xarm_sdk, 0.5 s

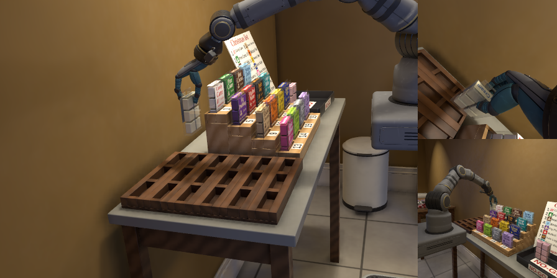R 638 190 987, 0 0 -100, 100 -4 0, 19, tips 13 24 104, 18 56 105, 3 56 105. Base. Camera 177 1244 1259, 35 -88 -32, -94 -34 -10
arm.set_servo_cartesian([637.6, 189.9, 987.2, 179.9, 0.2, 88.0])
arm.set_gripper_position(202)
arm.move_thumb(12.7, 24.2, 104.3)
arm.move_index(18.1, 55.7, 105.1)
arm.move_middle(3.3, 56.3, 105.1)
base.move(0.0, 0.0, 0.0)

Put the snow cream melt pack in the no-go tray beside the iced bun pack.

arm.set_servo_cartesian([634.0, 169.9, 1119.0, 179.9, 0.2, 87.4])
arm.set_gripper_position(49)
arm.move_thumb(13.9, 34.8, 101.0)
arm.move_index(17.4, 48.6, 102.8)
arm.move_middle(3.4, 53.4, 103.7)
base.move(0.1, 0.1, 0.0)
